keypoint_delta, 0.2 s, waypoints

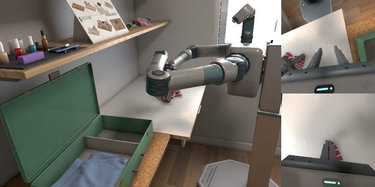R 179 699 1550, 1 100 0, -99 0 13, 2. L 118 539 1264, 8 99 12, -52 14 -84, 52. Base. Camera 738, -2 38 93, 100 7 0

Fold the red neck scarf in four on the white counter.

R524500498495500504504500498 L501501497500501501500500501
